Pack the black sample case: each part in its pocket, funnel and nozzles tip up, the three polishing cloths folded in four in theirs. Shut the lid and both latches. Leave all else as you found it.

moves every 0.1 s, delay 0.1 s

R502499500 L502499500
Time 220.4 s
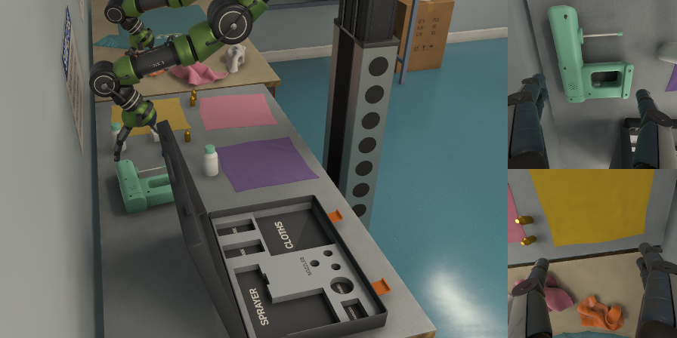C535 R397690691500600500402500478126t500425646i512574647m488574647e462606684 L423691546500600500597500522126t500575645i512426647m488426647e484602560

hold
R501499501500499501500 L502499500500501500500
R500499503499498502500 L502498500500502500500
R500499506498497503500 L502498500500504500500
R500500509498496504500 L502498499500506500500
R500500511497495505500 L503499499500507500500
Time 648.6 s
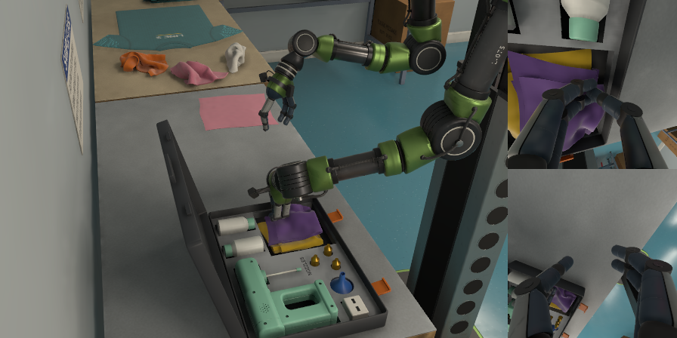C535 R513683576490600501572506569056t500463645i512536647m488536646e618636591 L513716511493596526474473593000t500500642i512498645m488500645e603637482

R490498516499515498500 L505479497
R491498516499515498500 L509480496
R490498516499515497500 L517484492
R490497516500515497500 L525489489
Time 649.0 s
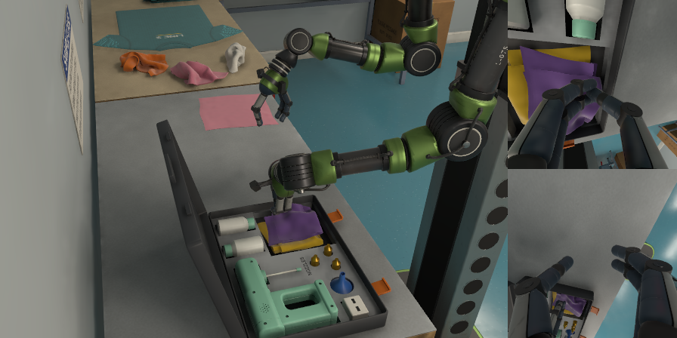C535 R510683581493600501582505556056t500463645i512536647m488536646e615637590 L515710510492596526474472593000t500500642i512498645m488500645e606637482

R490498516500515497500 L531492486t500485491i500512494m500513492
R491498516500516497500 L535495485t500491495i500507496m500508495
R491498516499516497500 L535496485t500497498i500503499m500503498
R491498516499515498500 L532498487t500502501i500498501m500499500
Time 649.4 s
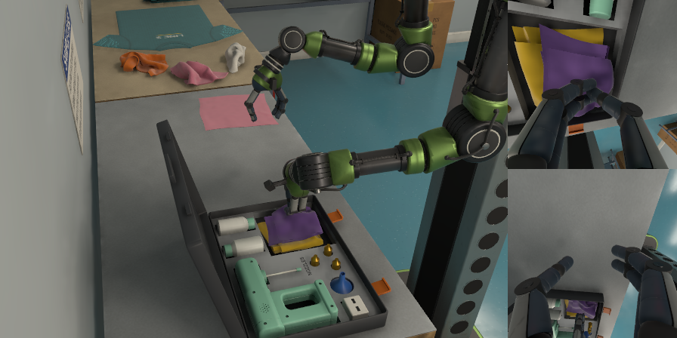C535 R506682587497600502591502541056t500463645i512536647m488536646e610637590 L524707506492596527474472593000t500500642i512497645m488499646e615638482

R490498515499514498500 L524503491t500504501i500498501m500498500
R491498514500513498500 L516508496i500498501
R493498512500511498500 L507512502m500499500
R494498510500509498500 L503513507
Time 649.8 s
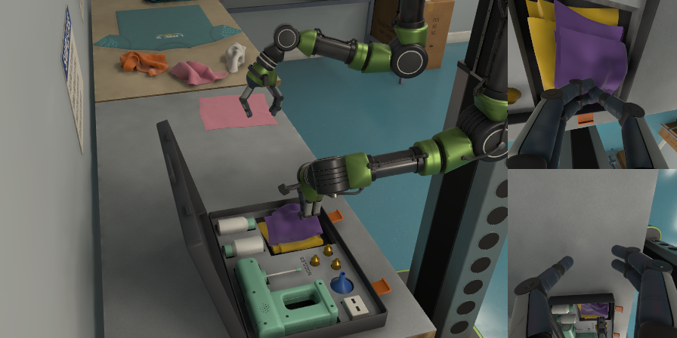C535 R503682591500600501596500527056t500463645i512536647m488536646e606638590 L531709503492596527474472593000t500503643i512495646m488497646e623638483

R496498507500507499500 L499511511i500499500
R498499505500505499500 L498508514t500498499i500502499m500504499
L497506516t500488494i500510495m500511495
L496505518t500480488i500517491m500518490
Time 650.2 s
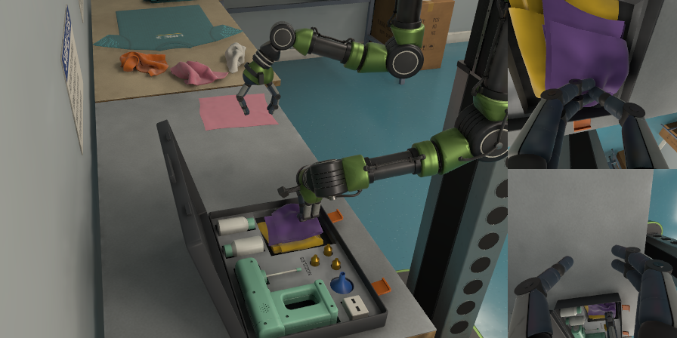C535 R502682593502600500598498520056t500463645i512536647m488536646e604638590 L531712506493596526474473593000t500503643i512495646m488498646e622638483

L496505518t500481488m500518490
L496504518
L497505516
L497507513t500483490i500515492
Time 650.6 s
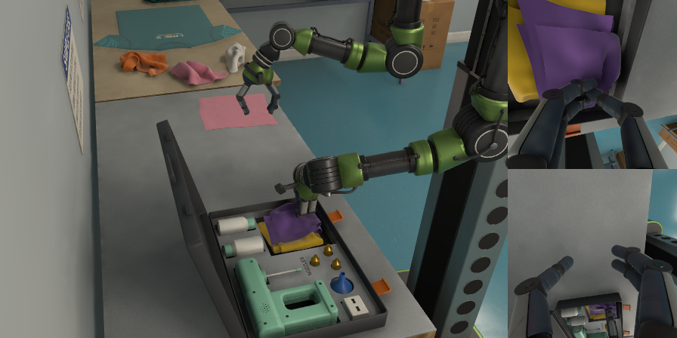C535 R502682594502600500598498519056t500463645i512536647m488536646e603638590 L529714512493596526474473593000t500500641i512498645m488500645e620638483

L499508509m500517491
L499508505
L500506502
L500502501
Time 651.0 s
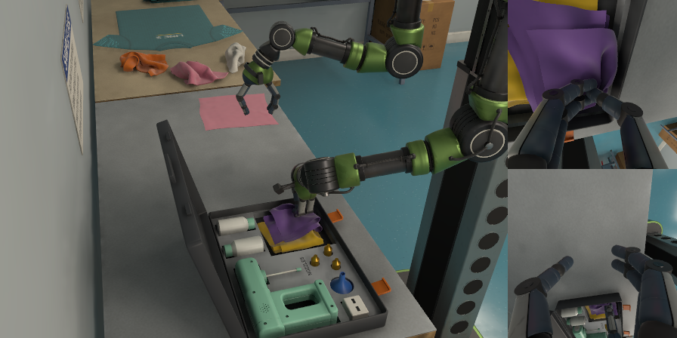C535 R502682594502600500598498519056t500463645i512536647m488536646e603638590 L529716515493596526474473593000t500500642i512498644m488500645e619638483

L501496500
L501489500
L502482499
L501479499
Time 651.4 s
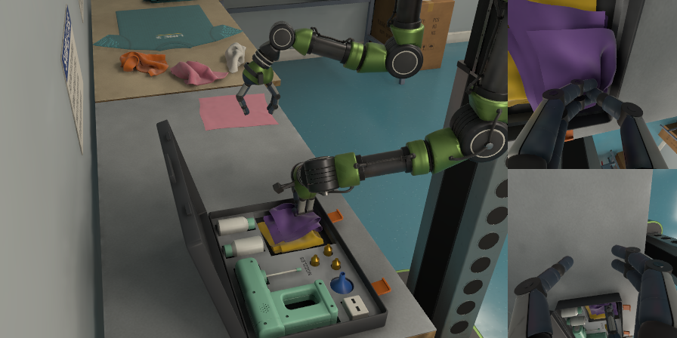C535 R502682594502600500598498519056t500463645i512536647m488536646e603638590 L529715515493596526474473593000t500500642i512498644m488500645e619638483

L502481499
L501485499
hold
hold
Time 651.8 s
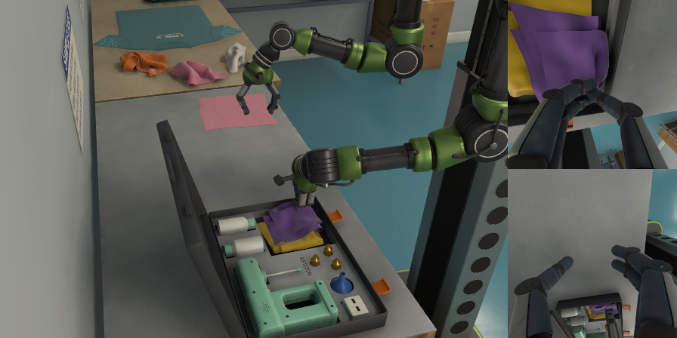C535 R502682594502600500598498519056t500463645i512536647m488536646e603638590 L529709515493596526474473593000t500500642i512498644m488500645e621638483

Lt500485491i500513493m500514492
Lt500491495i500508496m500508495
Lt500497498i500503499m500503498
L501499500t500503501i500498501m500499500
L501499499t500504502i500497501m500498501
L500499496498500500500
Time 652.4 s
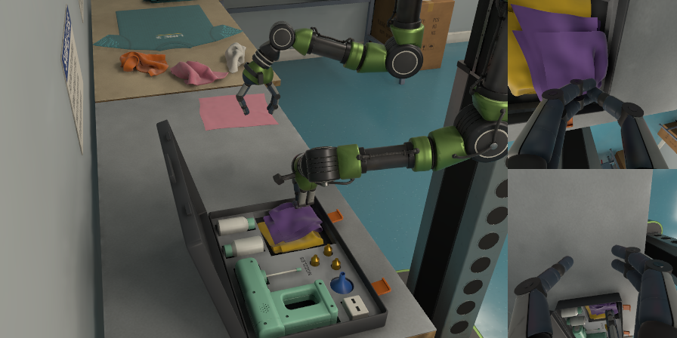C535 R502682594502600500598498519056t500463645i512536647m488536646e603638590 L529709515493596526474473593000t500501642i512496645m488498646e621638483

L499500492496500499500t500503501m500498500
L497500486492500498500
L495500480489500497500
L494501477487500497500t500503501
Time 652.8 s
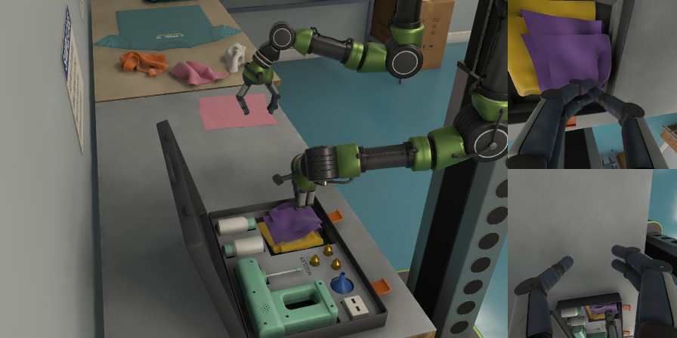C535 R502682594502600500598498519056t500463645i512536647m488536646e603638590 L528709512493597523474476594000t500503643i512495646m488497646e620638483

L494502478487500497500
L496506483490500497500t500503501m500498501
L498510489t500503501
L500514493497500499500
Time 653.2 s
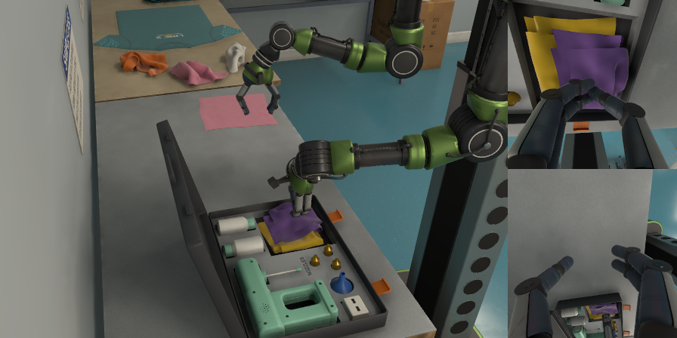C535 R502682594502600500598498519056t500463645i512536647m488536646e603638590 L526710505497599510473490596000t500503642i512495646m488497646e617638483

L501516496t500503501
L501516498
L501515499
L501511499t500492496i500507497m500508497
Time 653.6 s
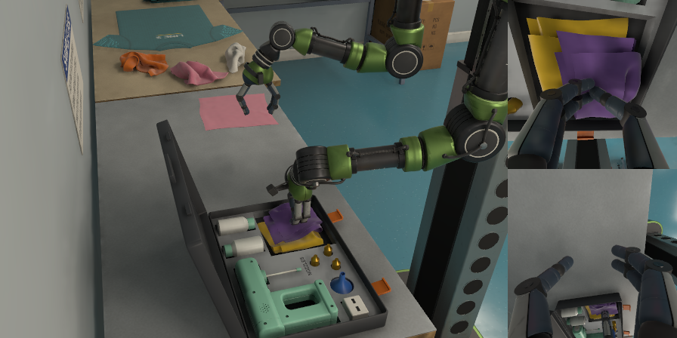C535 R502682594502600500598498519056t500463645i512536647m488536646e603638590 L526715504498600507473492596000t500505643i512494646m488496646e615638483

L501507498t500483490i500514493m500516492
L501503495t500479488i500518491m500519490
L501501492
L501500490i500515492
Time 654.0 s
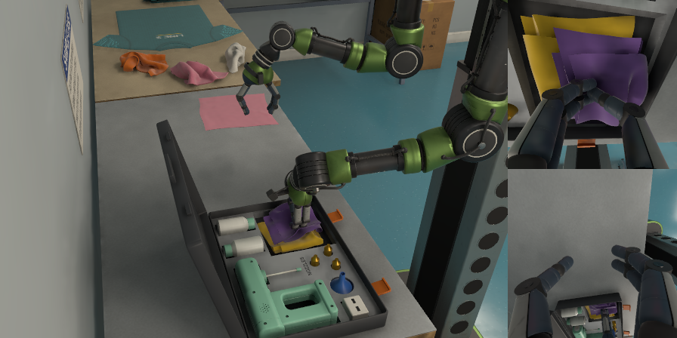C535 R502682594502600500598498519056t500463645i512536647m488536646e603638590 L526718503498600507473492596000t500501641i512498645m488499645e615638483

L501500489m500517491
L501500488
L502500488
L502500489t500483491
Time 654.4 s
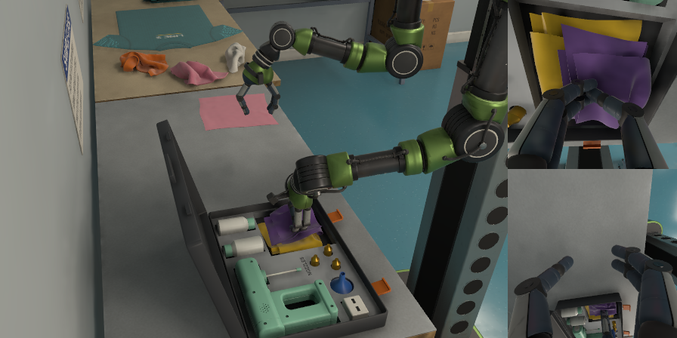C535 R502682594502600500598498519056t500463645i512536647m488536646e603638590 L526718500498600508473492596000t500500641i512498644m488500645e615638482

L501499490
L501497493t500483490
L501493495
L501487498
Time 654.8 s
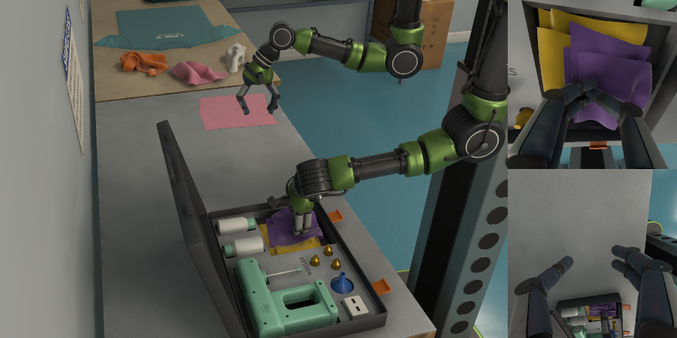C535 R502682594502600500598498519056t500463645i512536647m488536646e603638590 L526718496498600508473492596000t500499641i512498645m488500645e615638482

L500481499
L500477500m500517490
L500475501
L500474501
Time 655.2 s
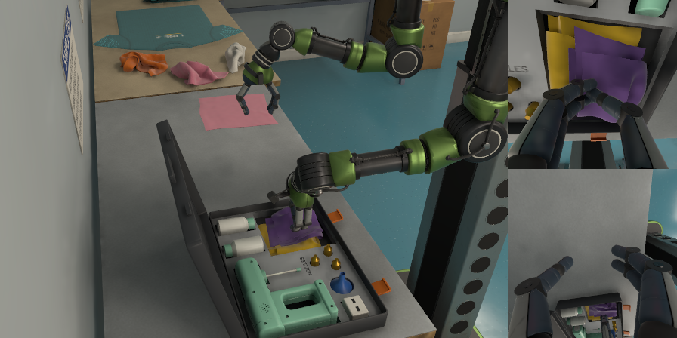C535 R502682594502600500598498519056t500463645i512536647m488536646e603638590 L526713496498600507473492596000t500499641i512498645m488500645e616638482

L501474501
L501478500t500488493i500511494m500512493
L501483500t500494497i500506497m500507496
Lt500500501i500501500m500502499
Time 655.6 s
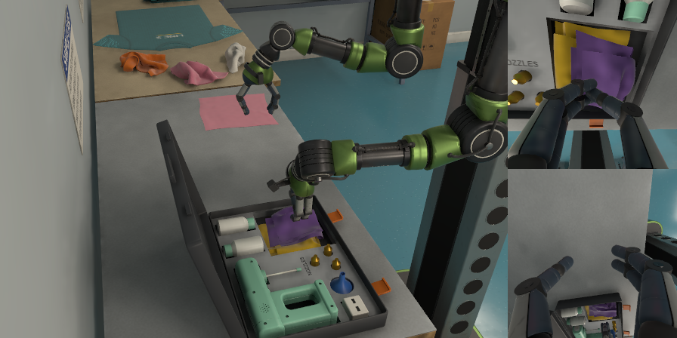C535 R502682594502600500598498519056t500463645i512536647m488536646e603638590 L526705496498600507473492596000t500499641i512498645m488500645e617638482

Lt500505502i500497501m500498500
Lm500499500
Lm500499500
Lt500503501
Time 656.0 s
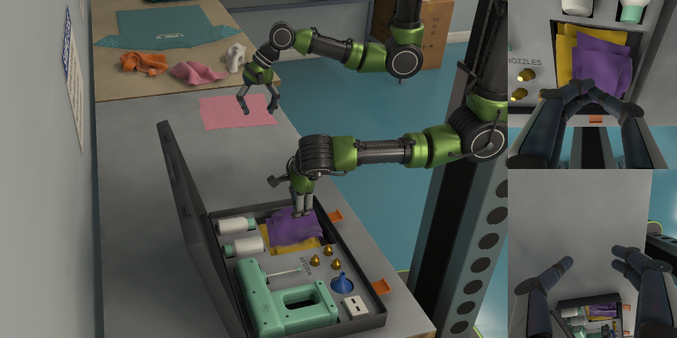C535 R502682594502600500598498519056t500463645i512536647m488536646e603638590 L526702496498600507473492596000t500502642i512495646m488497646e618638482

L501499500t500503501
Rt500501500i500499500m500499500 Lt500504501i500499500m500499500
L501497500t500512503i500492502m500491502
L500495501t500526503i500478502m500476502
L500492502t500529502i500472501m500470501
L499490503499502501500t500524500i500477499m500475499
R501499501 L499488504499505502500
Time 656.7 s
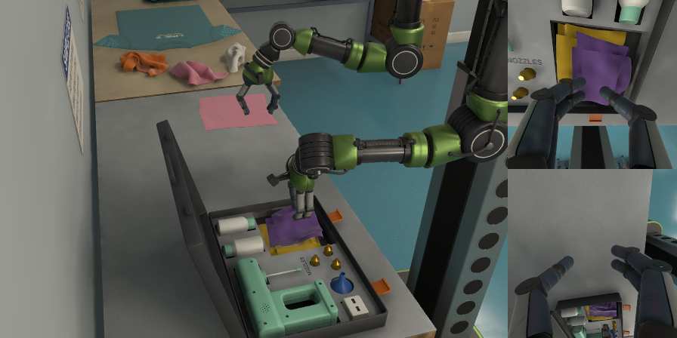C535 R502682594502600500598498519054t500464645i512535647m488535646e603638590 L526701496498600507473492596029t500524645i512477648m488478648e618638482

R500499502 L498488505498508502500t500506500m500494499
R500499505 L498488507498511504500i500498500
R499499507 L498490508497514505500
R499499510 L499493509496518506500
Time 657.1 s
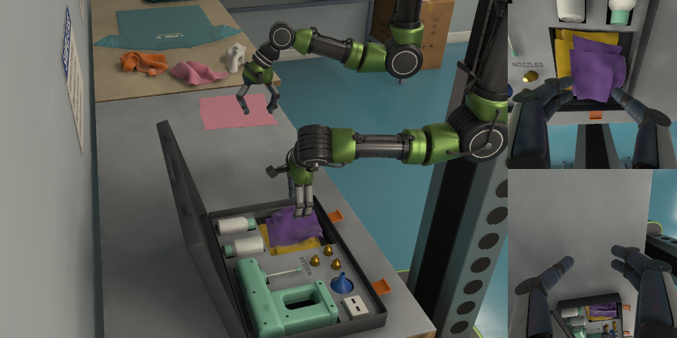C535 R502682594502600500598498519054t500464645i512535647m488535646e603638590 L525698498496600506480494598056t500537645i512465647m488464647e617638482

R498499511 L498496510496521506500t500499500
R498499513500499500500 L499498511496523507500i500501500m500501500
R498498513 L498499511496523507500
R498498514 L498499511496523507500
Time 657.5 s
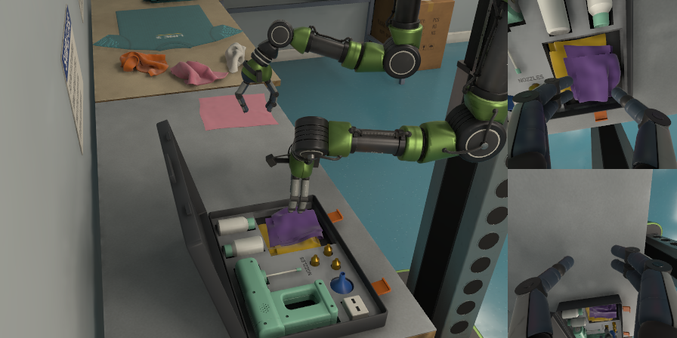C535 R501682598502600500598498519054t500464645i512535647m488535646e602638590 L524696501490599503502497600056t500537645i512464647m488464647e616638483

R498498514 L498499510496523507500
R497498514 L499499510496523507500
R497498513 L499500510496524508500
R498499512 L499500510496524507500
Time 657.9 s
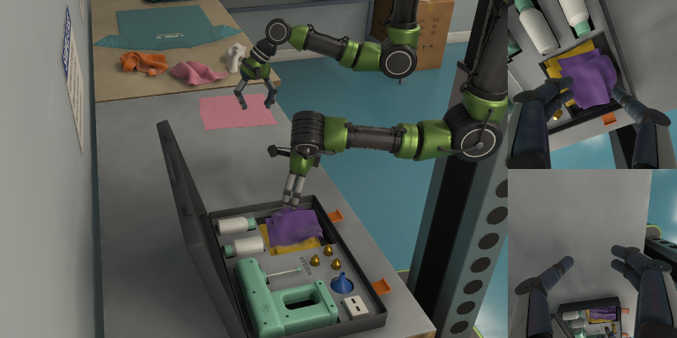C535 R500681602502600500598498520054t500464645i512535647m488535646e600638590 L523696504483598501527503596055t500537645i512465647m488465647e614638483

R499499510500499500500 L499500510496524507500
R500499508 L499499511496524507500
R500499505 L498499510496523507500
L498499511496523507500
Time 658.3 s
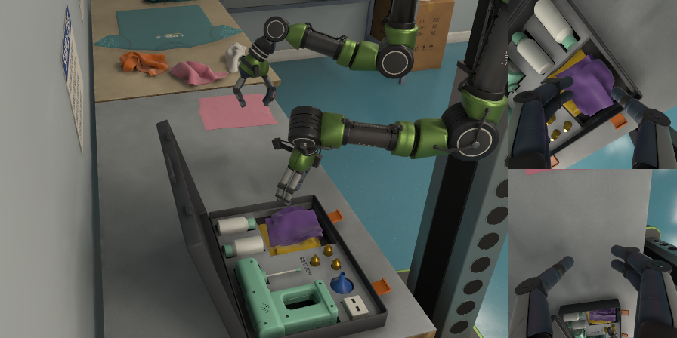C535 R499681606502600500598498520054t500464645i512535647m488535646e598638590 L522696507475597502551511585055t500537645i512465647m488465647e613638483

L498500510496523507500
L498500511496524507500
L499500511496524507500
L499500510496524507500
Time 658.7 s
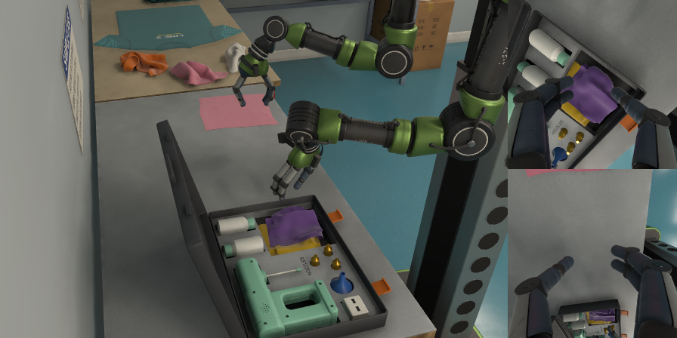C535 R498681606502600500598498521054t500464645i512535647m488535646e598638590 L521696511469595505570519569055t500537645i512465647m488465647e612638484

R501499500 L499500510496524506500
L498500510496524506500
L498499511496524506500
L498499511496524506500
